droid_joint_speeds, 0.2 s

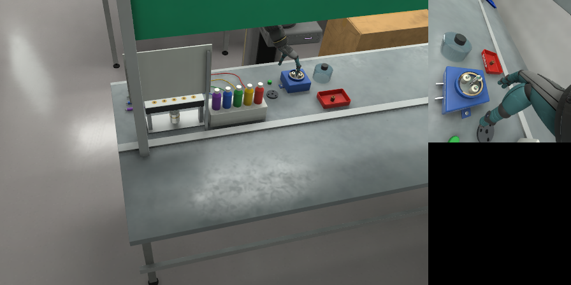R joints 76 37 58 107 6 38 -75, 474 -104 126, 0 1 -100, 73 69 0, 77, tips 13 -5 105, 20 84 106, 5 84 106. Torso joints 487. Base. Camera 1865 -761 1249, -66 16 -74, 19 98 3

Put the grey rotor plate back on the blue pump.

[-0.39, 0.33, -0.62, -0.37, -0.07, -0.51, 0.48, 0.02, 0.000, 0.000, -0.005, 0.000, 0.000, 0.000, 0.000, 0.000, 0.000, 0.000, 0.000, 0.000, 0.00]
